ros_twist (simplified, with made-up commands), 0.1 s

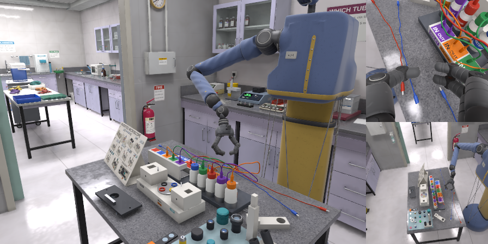R 520 -222 122, 40 42 -81, 77 -63 5, 28, tips 0 -26 159, 15 25 160, -15 24 160. Base. Camera 1669 499 690, -71 -65 -27, -68 74 -1

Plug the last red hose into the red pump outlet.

twist: {linear: {x: -0.045, y: 0.036, z: -0.135}, angular: {x: -0.49, y: 0.35, z: 0.80}}
gripper: {position: 0.028}
thumb: {thumb_x: 0.000, thumb_y: 0.000, thumb_z: 0.000}
index: {index_x: 0.000, index_y: 0.000, index_z: 0.000}
middle: {middle_x: 0.000, middle_y: 0.000, middle_z: 0.000}
cmd_vel: {linear: {x: 0.000, y: 0.000}, angular: {z: 0.00}}
